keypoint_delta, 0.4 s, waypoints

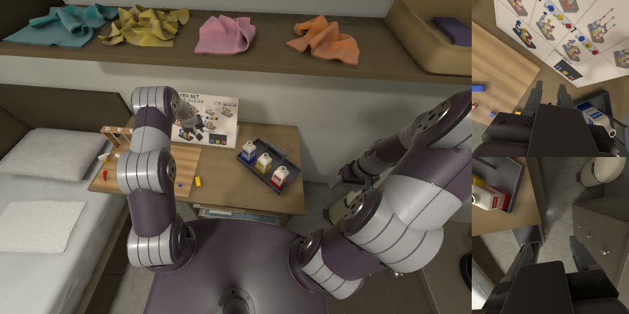R 400 622 273, 0 100 0, 99 0 -12, 75. L -197 694 615, 4 93 37, 94 -16 30, 32. Base. Camera 904, 0 84 55, 100 0 0

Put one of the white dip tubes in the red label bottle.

R499500500501499500501499500 L499500499501500501501500501 B448593499
